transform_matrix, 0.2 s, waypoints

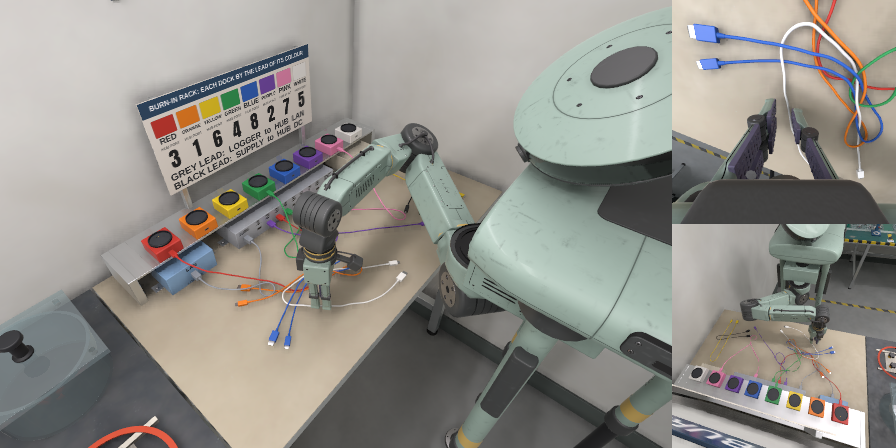R 487 160 896, 0 0 -100, 53 -85 0, 20. Base. Camera 123 525 1582, 49 -56 -67, -76 -66 -1
matrix: 0.847 0.532 -0.001 0.487 0.532 -0.847 -0.003 0.160 -0.003 0.002 -1.000 0.896; gripper: 0.020
base: 0.000 0.000 0.000

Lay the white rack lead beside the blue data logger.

matrix: 0.792 0.610 -0.001 0.487 0.610 -0.792 -0.003 0.157 -0.003 0.002 -1.000 0.876
